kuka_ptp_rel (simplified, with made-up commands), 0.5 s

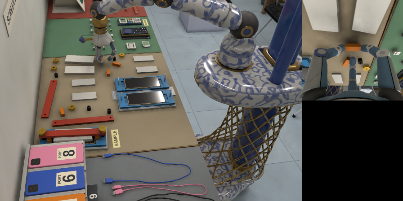R joints 9 67 -30 61 30 62 80, 594 -247 29, -7 0 -100, -49 -87 3, 38, tips 0 -29 147, 24 16 147, -19 11 145. Torso joints 580. Base. Camera 670 1032 892, -19 -73 -66, -98 19 7

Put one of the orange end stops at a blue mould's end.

PTP_REL {A1 -11.32, A2 -11.36, A3 -0.64, A4 18.62, A5 -0.61, A6 -5.97, A7 3.28}
GRIP(23.1)
SET_index({index_x 2.0, index_y -1.6, index_z 0.5})
